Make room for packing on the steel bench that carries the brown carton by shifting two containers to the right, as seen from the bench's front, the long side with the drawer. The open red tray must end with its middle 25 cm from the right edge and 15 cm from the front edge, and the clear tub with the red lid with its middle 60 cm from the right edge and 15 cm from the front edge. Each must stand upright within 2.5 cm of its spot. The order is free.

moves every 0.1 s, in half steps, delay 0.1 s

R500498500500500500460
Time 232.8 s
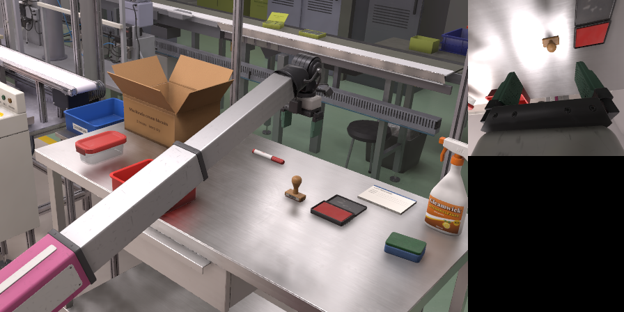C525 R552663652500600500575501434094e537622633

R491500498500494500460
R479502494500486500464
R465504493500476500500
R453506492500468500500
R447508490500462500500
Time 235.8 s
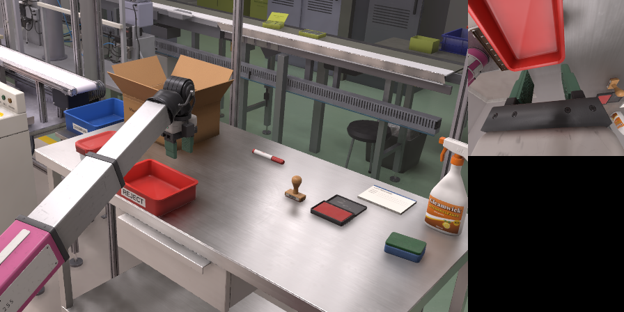C525 R458680635500600500568500574050e447639614

R395520479
R395524479
R396530480
R403534481
R421530484
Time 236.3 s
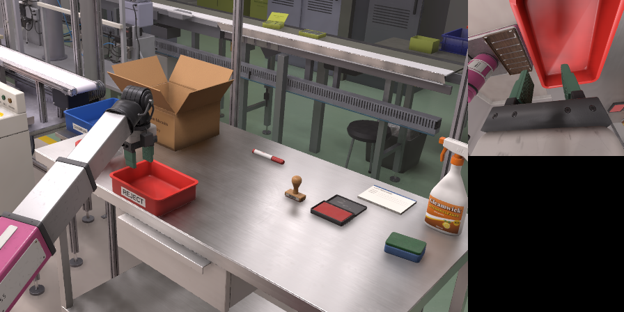C525 R430687631500600500568500574050e422646608

R441524487
R465514493
R487506497
hold
hold
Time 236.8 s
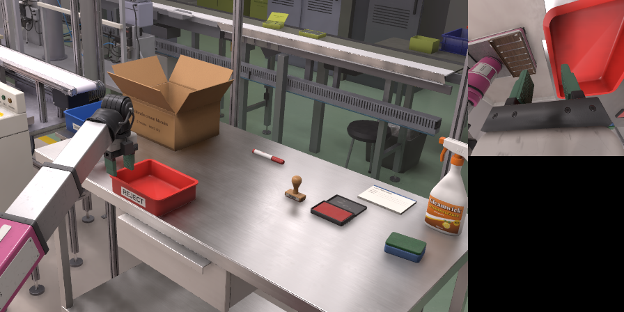C525 R421691629500600500568500574050e414650606

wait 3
R504496498
hold
hold
R504498498
R522506494500498500500
R540518491
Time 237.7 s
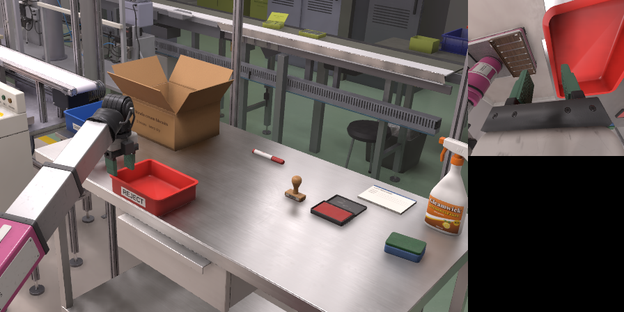C525 R422691629500600500568500574050e416650606

R543532490500498500500
R531540493
R518548496
R507550498501500498460
R503546500501500498460
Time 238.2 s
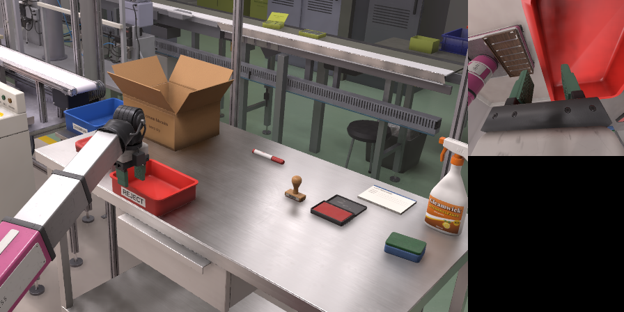C525 R430701627500600500567500575050e422660604

R500540500500500500460
R501522498500500500485
R501506498
hold
R502498501
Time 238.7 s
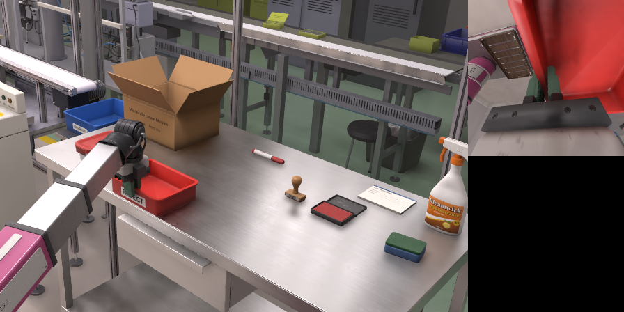C525 R430708627500600500567500575004e422665604

hold
hold
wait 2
R501476498
R501456498
R500448500
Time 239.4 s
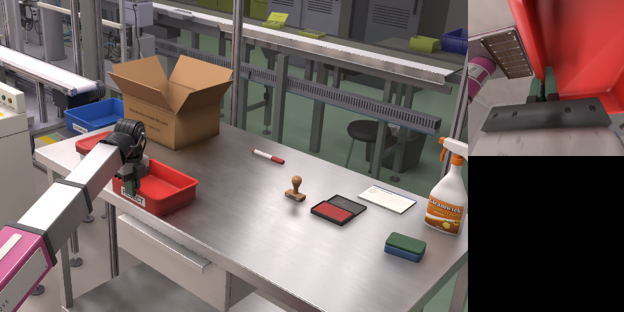C525 R430705627500600500567500575004e422661604

R500456500
R503474500
R503488500
hold
hold
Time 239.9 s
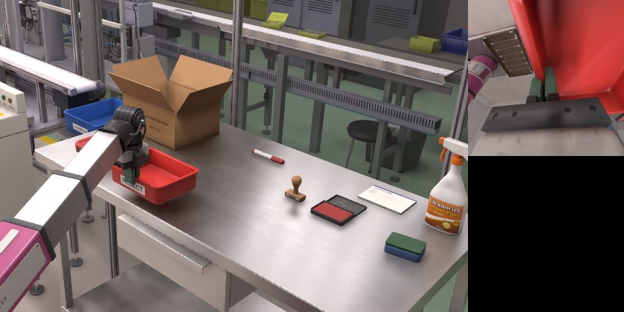C525 R430698627500600500567500575004e422656604

R522498484
R547498468
R571498454
R583496445
R591496439
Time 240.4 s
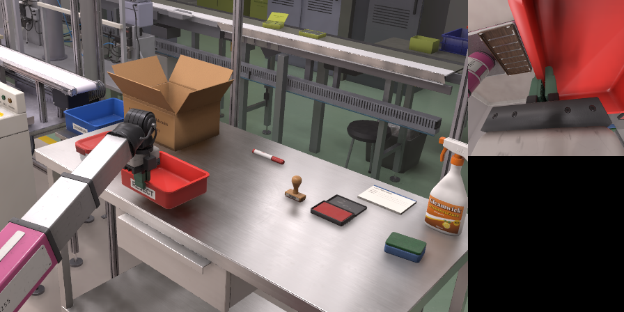C525 R445698617500600500567500575004e433656596

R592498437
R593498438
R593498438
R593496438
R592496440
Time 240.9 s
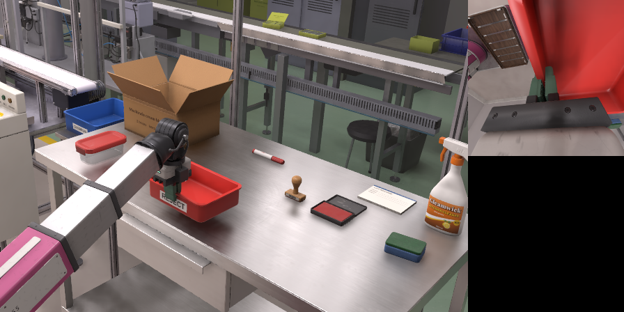C525 R469698600500600500567500575004e454656581

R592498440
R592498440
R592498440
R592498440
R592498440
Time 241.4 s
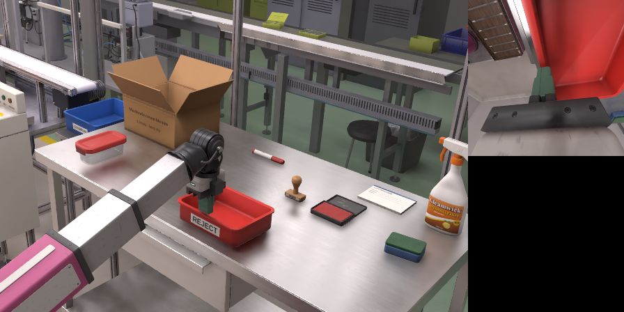C525 R490698585500600501567499575000e475656567

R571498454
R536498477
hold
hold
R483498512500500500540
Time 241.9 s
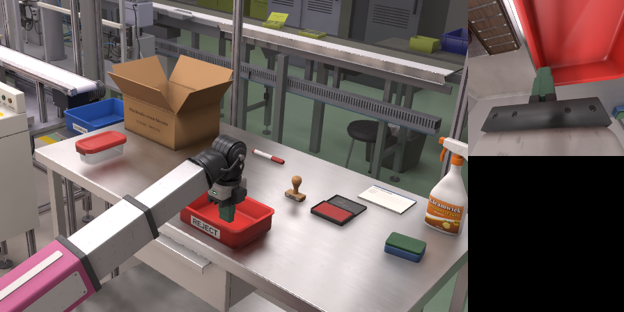C525 R500698579500600501567499575000e483656561

R467498523500500500540
R457498530500500500540
R457500530499500502540
R457502530499500502514
R459508527
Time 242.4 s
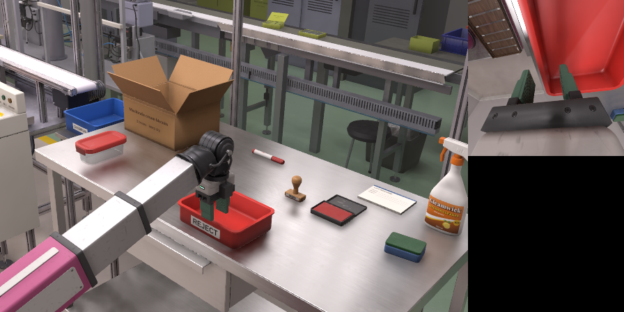C525 R490698586500600500566500575050e474656568

R470524520
R483538512500500500460
R495544504500500500460
R500540500500500500460
R500524500500500500479
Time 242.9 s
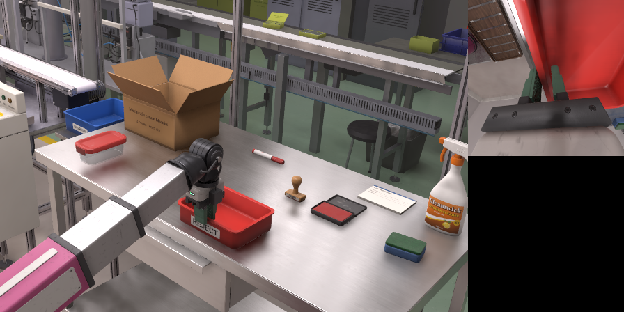C525 R485708589500600500567500575010e470665570

hold
hold
hold
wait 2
R503478500
R503460500
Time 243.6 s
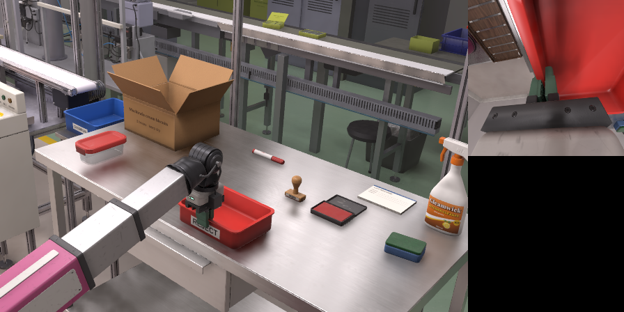C525 R485708589500600500567500575004e470664570

R502454501
R502462501
R502476501
hold
hold
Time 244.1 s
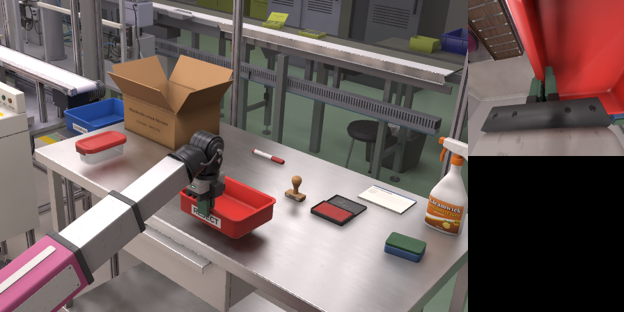C525 R485699589500600500567500575004e470657571

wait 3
R500498500
hold
hold
R521498486
R543498470
R567498456
R579498447
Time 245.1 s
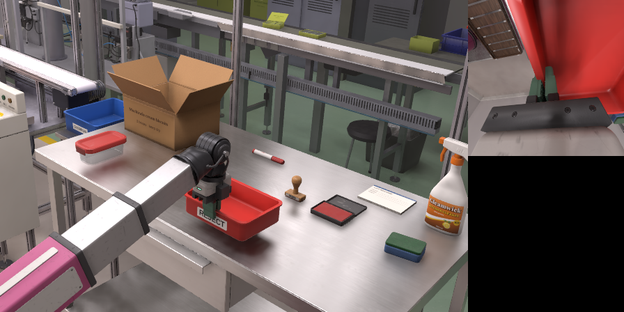C525 R493700584500600500567500575004e477658566

R588500442
R589500440
R588498442501500498500
R588498442
R588498442
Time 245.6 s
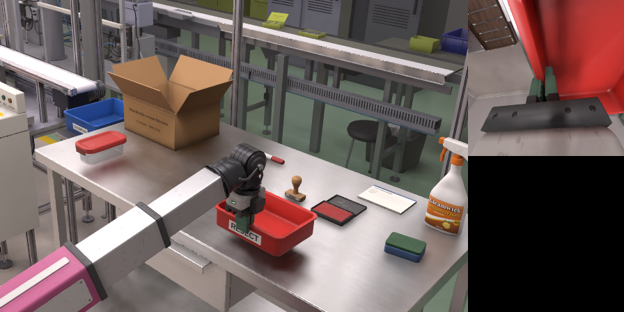C525 R516700568500600500567500575004e498658552

R588498442
R588498442
R588500442
R586504445500500500500
R578510449
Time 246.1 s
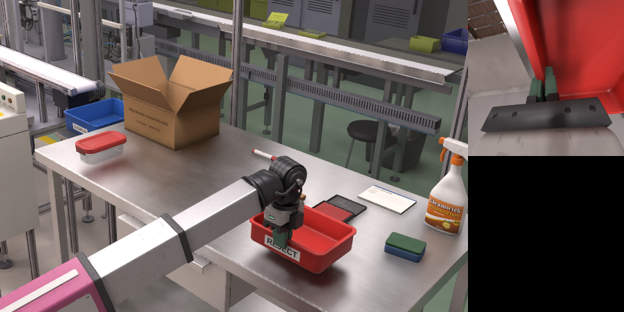C525 R539700552500600501567500575004e519658538

R561520461
R541526473
R520532488
R509532495
R503518500
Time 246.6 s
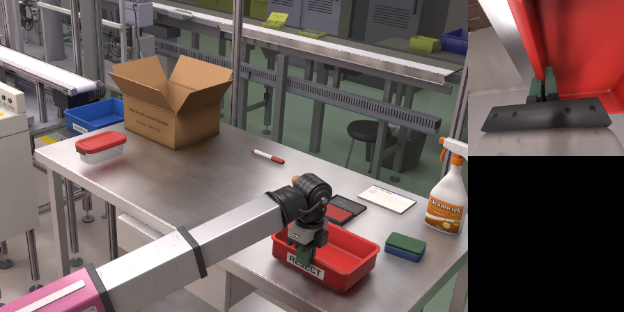C525 R549708545500600500566500575004e528665533

R500504500
hold
hold
R500502500500500500536
hold
hold
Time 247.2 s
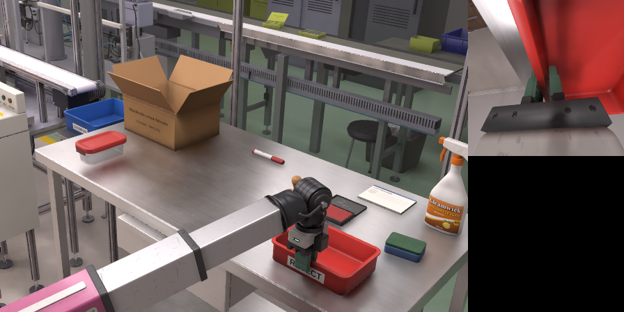C525 R549709545500600500566500575040e528665533

hold
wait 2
R499470502
R496442505
R481428518
R461434538
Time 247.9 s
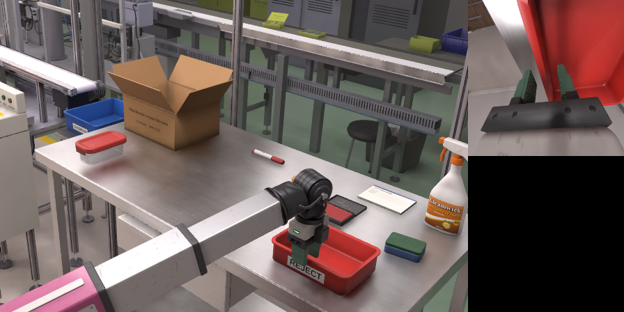C525 R547700547500600501566499575040e526657534

R439456559
R425484574
R419498579
R418498580
R419498579
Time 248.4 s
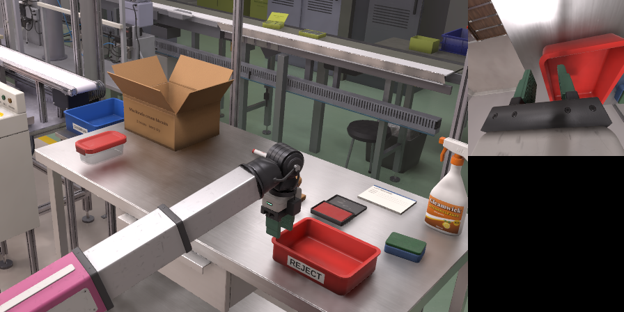C525 R529694565500600500566500575040e510652550

R419498579
R419498579
R419498579
R419500579
R420500580502500501538
